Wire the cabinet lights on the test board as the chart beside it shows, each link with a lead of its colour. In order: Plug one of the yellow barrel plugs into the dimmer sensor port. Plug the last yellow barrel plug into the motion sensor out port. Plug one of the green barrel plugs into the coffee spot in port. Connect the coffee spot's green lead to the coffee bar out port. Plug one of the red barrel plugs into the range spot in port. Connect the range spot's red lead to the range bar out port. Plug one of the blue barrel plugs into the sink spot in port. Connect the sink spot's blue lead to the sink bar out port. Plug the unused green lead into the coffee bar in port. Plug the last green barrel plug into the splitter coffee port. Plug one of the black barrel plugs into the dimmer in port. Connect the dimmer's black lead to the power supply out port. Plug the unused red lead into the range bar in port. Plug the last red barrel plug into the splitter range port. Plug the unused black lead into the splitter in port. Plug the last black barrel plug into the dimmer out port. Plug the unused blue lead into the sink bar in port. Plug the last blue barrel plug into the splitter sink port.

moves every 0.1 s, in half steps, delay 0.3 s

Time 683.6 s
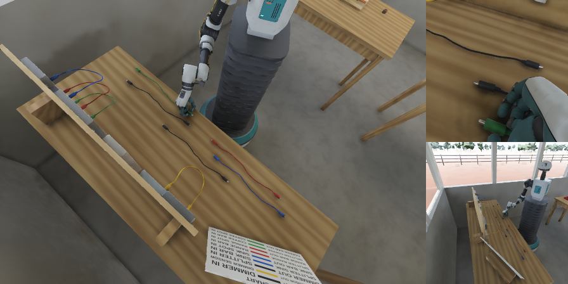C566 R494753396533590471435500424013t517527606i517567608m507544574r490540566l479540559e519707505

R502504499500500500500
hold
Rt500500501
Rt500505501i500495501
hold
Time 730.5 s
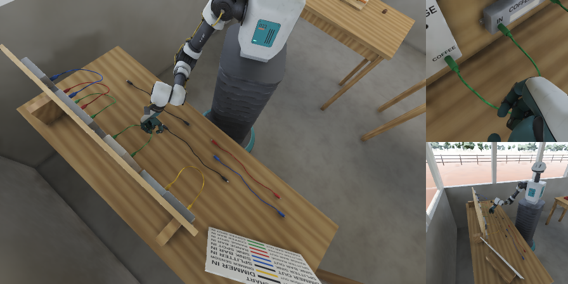C566 R456724349528581449409540512012t517528606i517567608m507543574r490540566l479539560e489701445

hold
hold
B501502500
B505509500
B510518500
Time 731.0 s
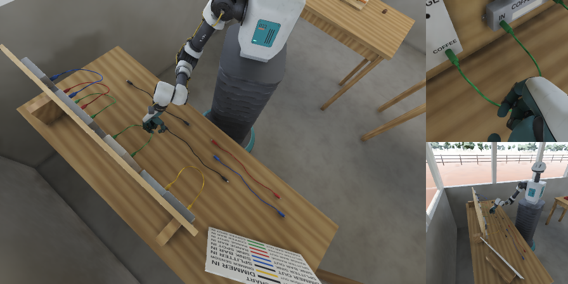C566 R457725350528582450408538510012t517528606i517567608m507543574r490540566l479539560e489702446

B515527500
B519536500
B523544500
B527549500
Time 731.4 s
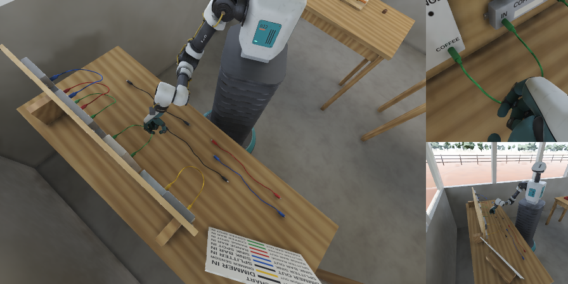C566 R461725347529581449408539510012t517528606i517567608m507543574r490540566l479539560e496702440

B529554500
B530557500
B531558500
B532558500
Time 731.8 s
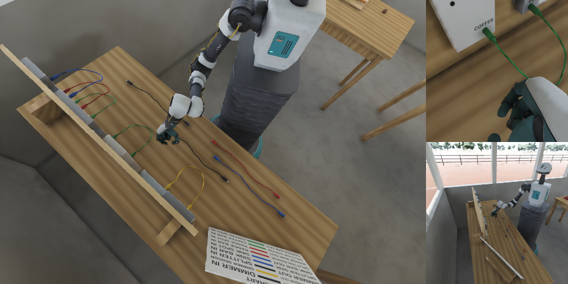C566 R479724332528582449408538510012t517528606i517567608m507543574r490540566l479539560e514702425

R500498500 B531557500
B529554500
B526548500
B523543500
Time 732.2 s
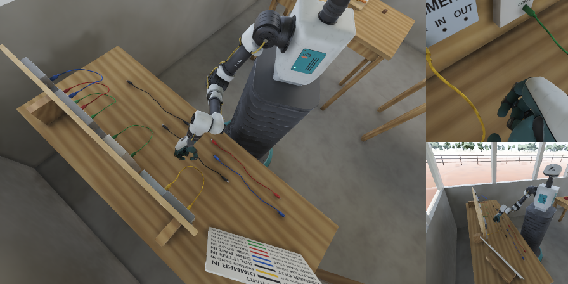C566 R501725313528582450408538510012t517528606i517567608m507543574r490540566l479539560e536702406

B519535500
B515527500
B510518500
B504508500
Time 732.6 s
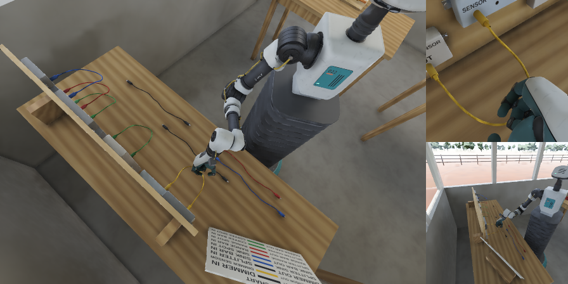C566 R519725298528582450408538511012t517528606i517567608m507543574r490540566l479539560e552702393

hold
hold
hold
hold
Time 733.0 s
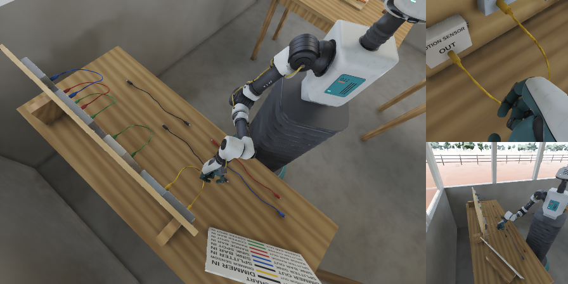C566 R525725293528582450408538511012t517528606i517567608m507543574r490540566l479539560e556702389

hold
R506498498501496502500
R506502505501492504500
R507504510502486506500
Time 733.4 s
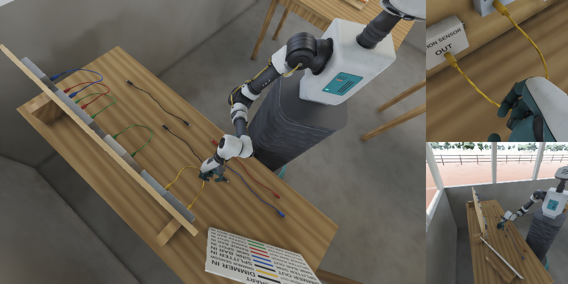C566 R524725294528582450408538510012t517528606i517567608m507543574r490540566l479539560e557702389

R512506511500478508500
R516510512499472511500
R519512515500470513500
R520510517500468515500
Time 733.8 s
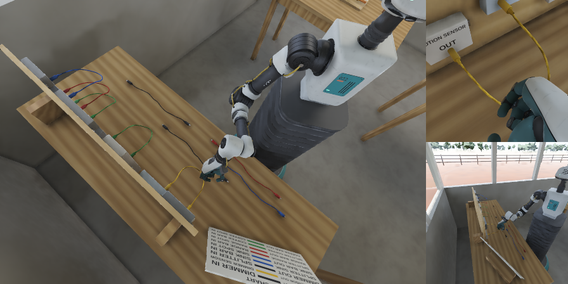C566 R526726295530583453406535503012t517528606i517567608m507543574r490540566l479539560e557702392

R520512517500468513500
R519512515498468513500
R519512515496468514500
R519512515495468512500
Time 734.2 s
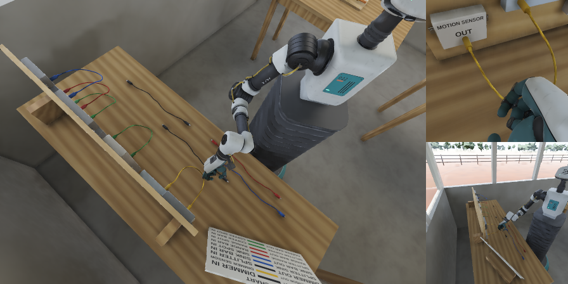C566 R529729299532586460405526481012t517528606i517567608m507543574r490540566l479539560e557701400

R519512515495468512500
R519512515495468512500
R519512515495468512500
R520512517495468512500
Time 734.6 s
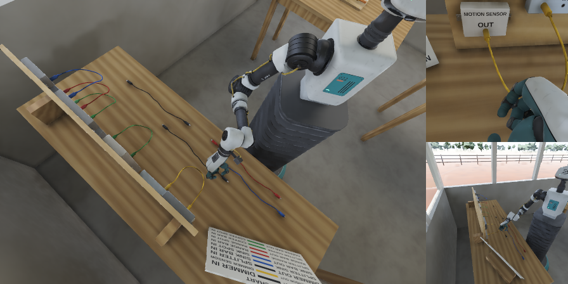C566 R533732302533588465411517458012t517528606i517567608m507543574r490540566l479539560e556699409

R520514517493468511500
R517512514492472509500
R516510512494476508500
R512506507495482506500
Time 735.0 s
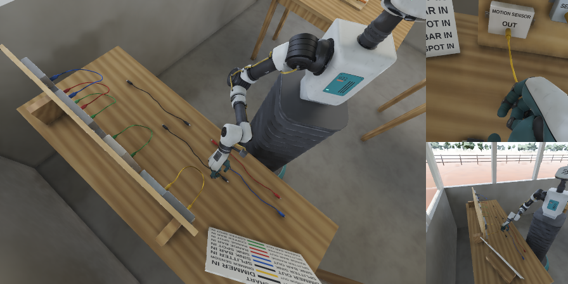C566 R537735306532590470422507437012t517528606i517567608m507543574r490540566l479539560e554696417

R507502502497490503500
hold
R502498499500498500500
R502498499
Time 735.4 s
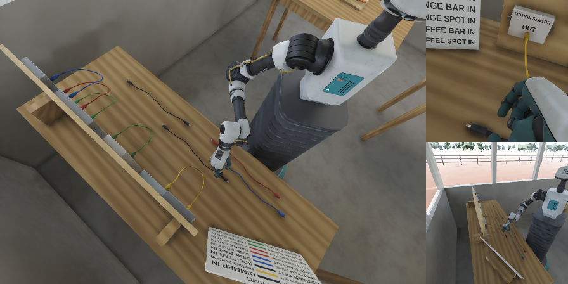C566 R539737309532590471434500425012t517528606i517567608m507543574r490540566l479539560e553693421

hold
hold
hold
R501498498
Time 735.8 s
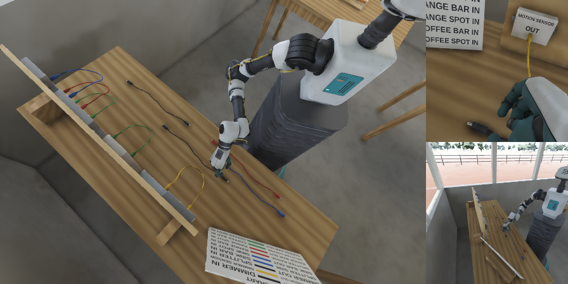C566 R539738309533590471435500424012t517528606i517567608m507543574r490540566l479539560e552693422

hold
R501500498
hold
R501498498
hold
R503502495
R504508493
R506520486
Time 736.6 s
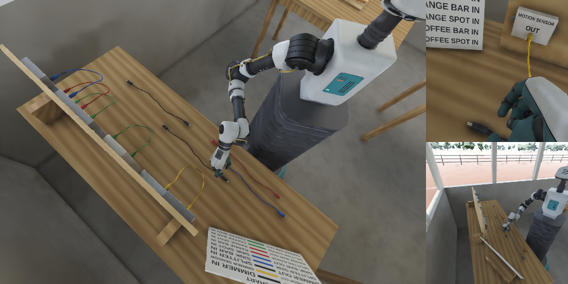C566 R539738309533590471435500424012t517528606i517567608m507543574r490540566l479539560e552693421

R510532478
R512540476
R510544478
R508542483
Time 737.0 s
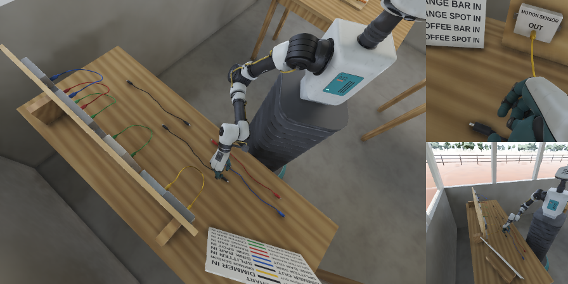C566 R540743306533590471435500424012t517528606i517567608m507543574r490540566l479539560e558698418

R504532493
R501524498
R502516499
R502506499
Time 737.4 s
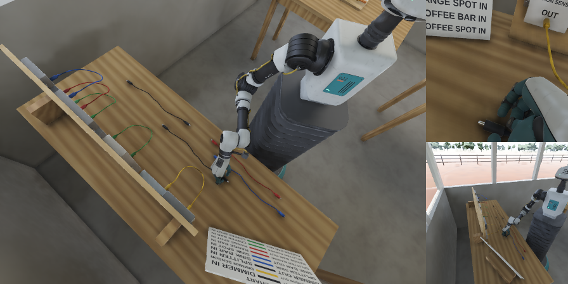C566 R542752303533590471435500424012t517528606i517567608m507543574r490540566l479539560e566703412

hold
hold
Rt500505500i500495500
hold
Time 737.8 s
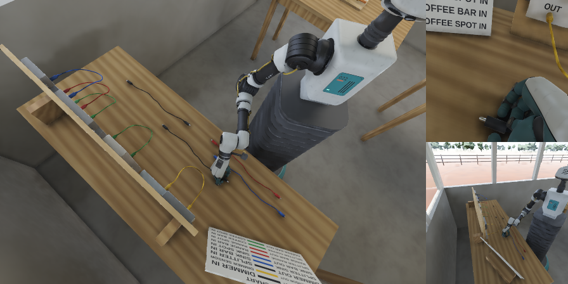C566 R542753303533590471435499424012t517528606i517567608m507543574r490540566l479539560e567703412

Ri500495500
R502502499i501495500
Ri501495500
Rt500497500i501495500
Rt500499500i500499499
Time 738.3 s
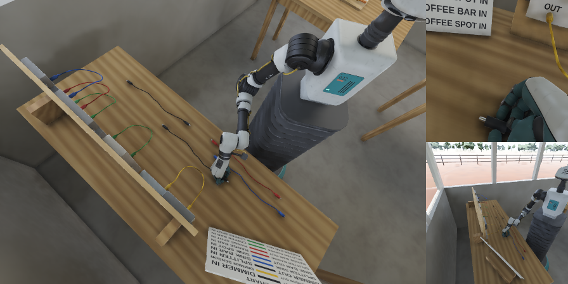C566 R542754303533590471435499424004t518532606i518561608m507543574r490540566l479539560e567703412

Rt500503499i500497498m500500498r500500498l500501498
R502502501t501508497i501495496m500500497r500500497l501500497
Rt500508497i501493497m500500497l501501497
Rt500508497i501492497m500500497r500500497l501501497
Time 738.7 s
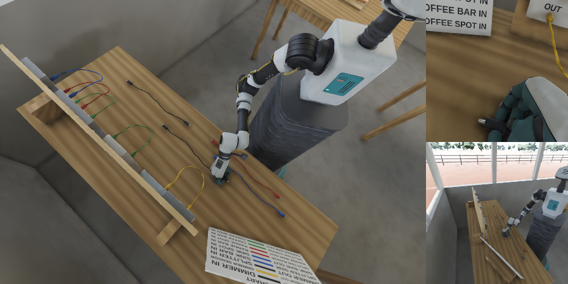C566 R542754303533590471435499424004t518532605i519558607m507543573r490540565l478539559e567704412

Rm500500497r500500497
Rt500508497m500500497l500500498
Rm500500497r500500497l500500498
hold
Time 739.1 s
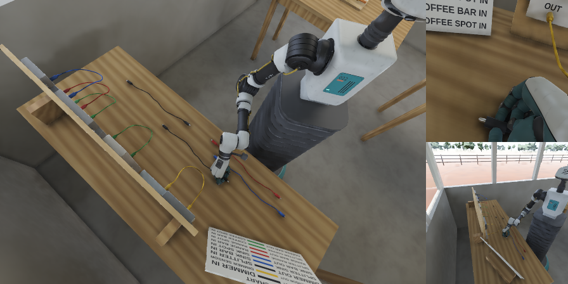C566 R542754303533590471435499424001t518534605i518557607m507543569r490541561l479540555e567703412

R502496499i502492496m500500497r500501497l500501498
R502488499501500498500
R502468499499500496500t501506497m500501497r500501498l500501498
R502444499496500495500t501503498i500495498r500501498
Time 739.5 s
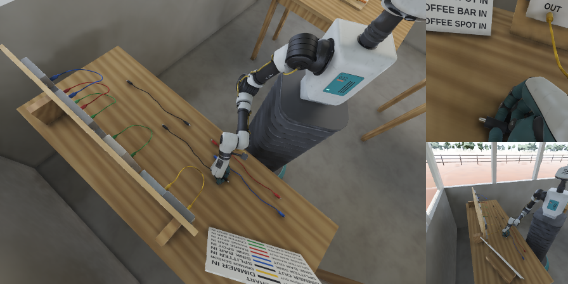C566 R542754303533590471435500424001t518534605i518558607m507543566r490541559l479540553e567703412

R501426498494500495500t501502499i500496499l500501499
R501414496494502493500m500501500r499501499
R501406489493506492500i500496498
R503402480493512492500r500501500
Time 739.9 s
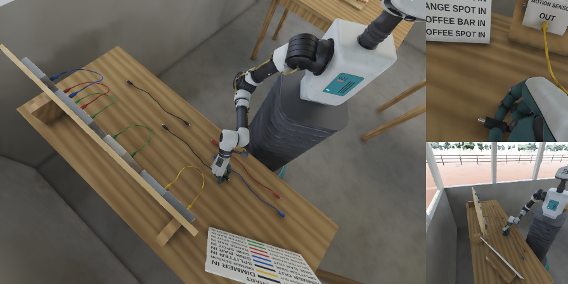C566 R542743303536588469434500425002t518534606i519558608m507544563r490542556l478541551e560700415

R504400472491516492500
R504396465489518491500
R504396463489520491500
R503396462489522491500
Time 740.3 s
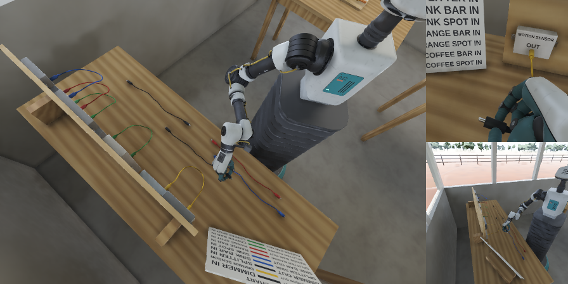C566 R542722299538584461428500430002t518534606i518558608m507545563r490543556l478542551e550694415

R505398461489522491500
R508398462489520491500
R506398463487520491500
R506398463488522493500
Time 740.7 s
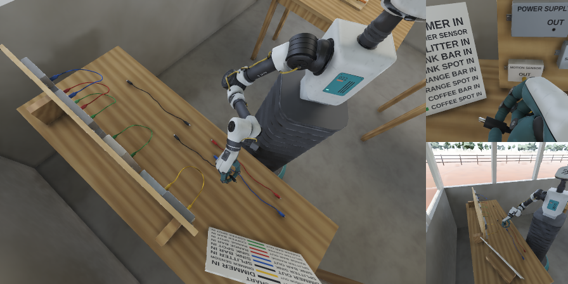C566 R542700291537577448418500442002t518534606i518558608m507545563r490543556l478542551e548696404

R508396462488522493500
R508396462486522494500t500503498i501495497
R506398463486522496500t500503499
R508398462486520496500
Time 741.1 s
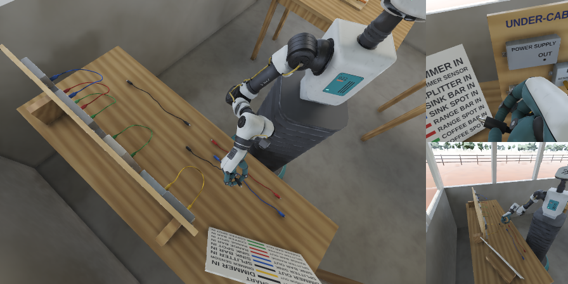C566 R543678283532570436410501456002t518534606i518558608m507545563r490543556l478542551e556701382

R508398462486520496500t500504498
R506398465487522498500t500503499i501496498
R507410469489522497500t500503498
R509430472489520499500i501495497
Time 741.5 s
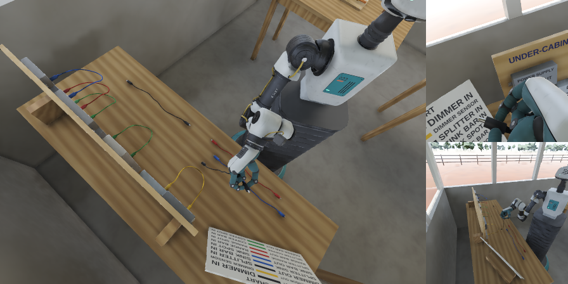C566 R543656274524561424404501471002t518534606i518558608m507545563r490543556l478542551e571698353

R506466479494516500500i501496498
R505506488498512501500t500503499
R503538495500510500500
R504562499504510501500
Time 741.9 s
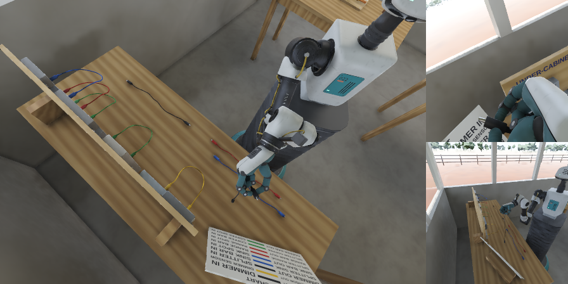C566 R544642267513555418401500485002t518534606i519558608m507545563r490543556l478542551e584688336

R499570504506510500500
R490572509508512500500
R474570518512514497500
R456568528513518494500
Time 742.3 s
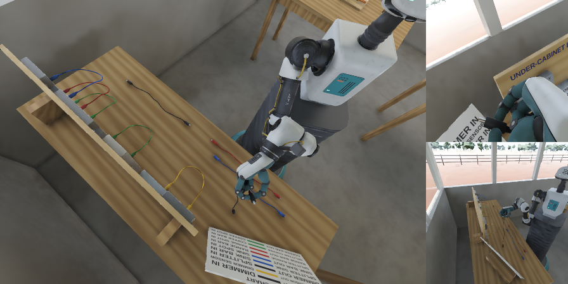C566 R543654267507558419400501492002t518534606i519558608m507545563r490543556l478542551e590694342

R441564534516522489500
R432562539517524487500
R428560540517524487500i500495497
R428560540515522487500i500496498
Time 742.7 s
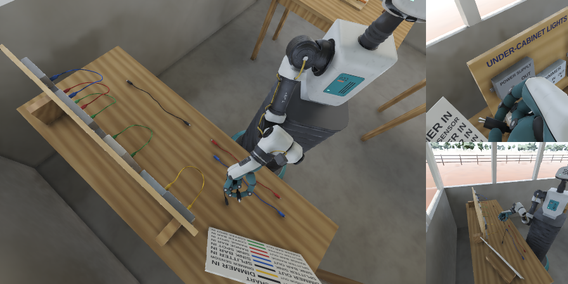C566 R534670272499565424400506506002t518534606i519558608m507545563r490543556l478542551e582700352

R428560540515522487500i500495497
R429562542514522485500i501496498
R427562542514524483500
R426560540514522483500
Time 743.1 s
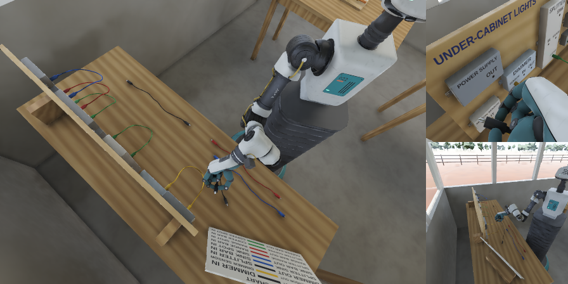C566 R517684281494574433404514523002t518534606i518558608m507545563r490543556l478542551e564700363

R426560541514522483500t500504498i501494497
R428560540512522484500t500505497
R426562540509520483500t500506497i501493496m500500499
R426562541509520481500t501507497i502492496
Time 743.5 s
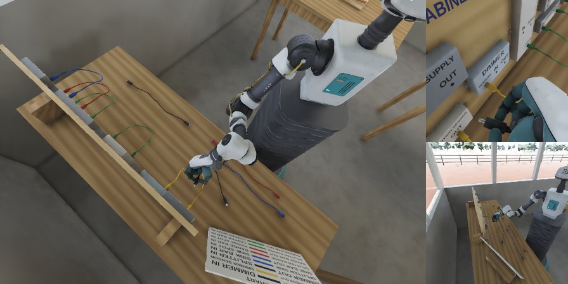C566 R501698290494581441412523541002t518534606i519558608m507545563r490543556l478542551e549695374

R432556539508518483500t501508496i502491495
R437550535506518486500
R452538527505514488500t501509496i501490495
R470524517504508493500
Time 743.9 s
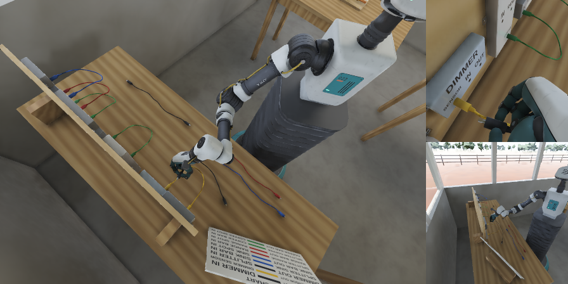C566 R485713298497585448422531555002t518534606i519557608m507545563r490543556l478542551e538688380

R486512510501504496500t501508497i501492496
R497502505t500505498i501495497
Rt500504499i501496498
Rm500500501
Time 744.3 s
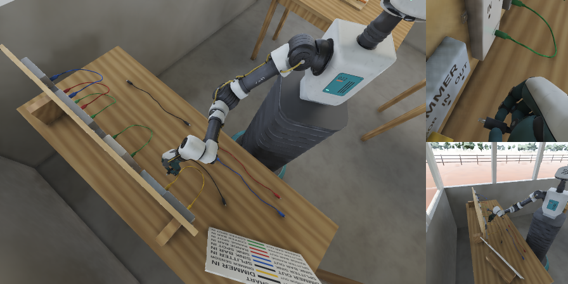C566 R477720303499587450429535561002t518534606i518557608m507545563r490543556l478542551e535686381

Rt501504498
hold
hold
hold
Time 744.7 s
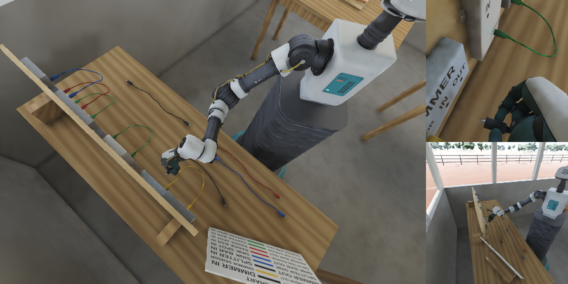C566 R477720303499586450429535561002t517534607i519558608m507545563r490543556l478542551e535686381

R502496501
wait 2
R499496498i501494497
R496496493
R489496483501502502500t501505498m500500499
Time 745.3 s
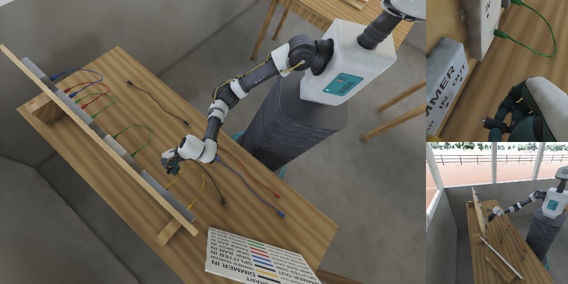C566 R477720303499586450429535561002t518534606i519558608m507545563r490543556l478542551e535686381

R482496476499504502500
R479496473499504502500
R479496473499504502500
R483496478498504501500
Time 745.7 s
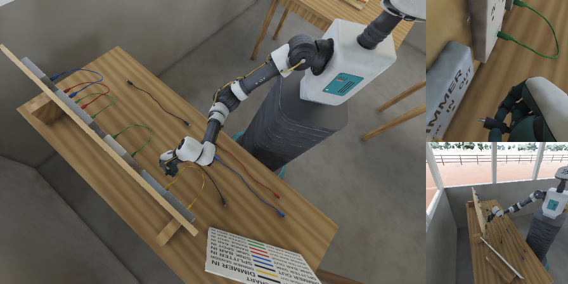C566 R474720300498586450430534562002t518534606i519557608m507545563r490543556l478542551e537686375

R487496483500504500500
R493496490
R496494493500502500500
R498494494500502500500
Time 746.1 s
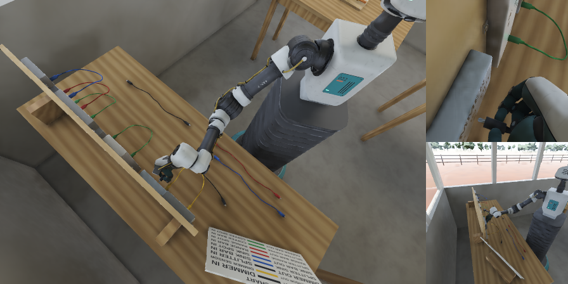C566 R469720295496586449431535564002t518534606i519557608m507545563r490543556l478542551e538684367

R499496496t501506497
Rt501507497i501493496
Rt501508497i501492496
Rt501509496i501491495
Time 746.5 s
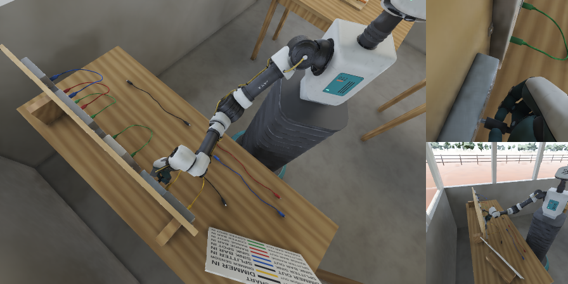C566 R468719294496586450432534565002t518534606i519557608m507545563r490543556l478542551e539683364

Rt502510496i502490495
Rt502511495i502489494
hold
R501494496500502500500t503517490i504483489m500500501
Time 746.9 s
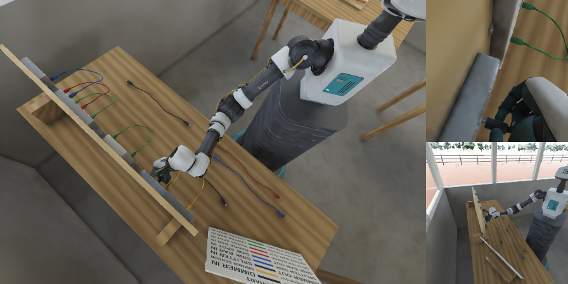C566 R468720294495586450432534565002t517534606i518557608m507545563r490543556l478542551e539683364

R498494492500504500500t504523486i505479485
R497494488502508499500t504523485
R494494485504510499500i505478484
R491494484501510498500t505523485m500500499
R493494483501510498500
R494494485
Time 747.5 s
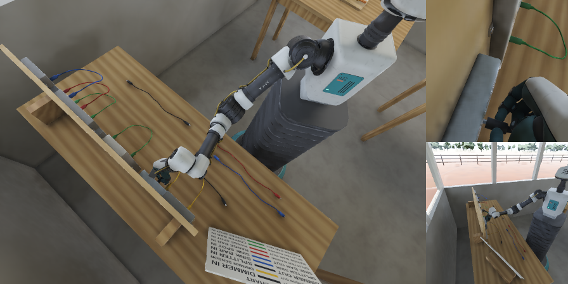C566 R468719293494587451435534568001t516535606i518557608m507545563r490543556l478542551e540682359

R494496485
hold
hold
R498498492499494502500
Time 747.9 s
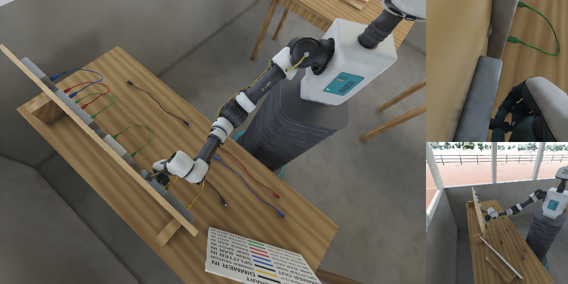C566 R467719292493588453440534572001t514536605i518558608m507545562r490543556l478542551e540680355

R499498496497488503500
R501498502495486504500
R504496505495486504500
R506496505499490502500
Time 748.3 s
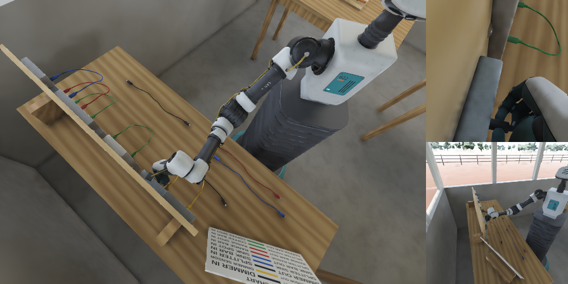C566 R467719292493587452437534570001t515536606i518557608m507545562r490543556l478542551e540681358

R506496505500494500500
Rt503521486i505479486
Rt502518489i504483489m500500499r499501499l500500499
Rt501513492i503487492m500501499r499501498l500501499
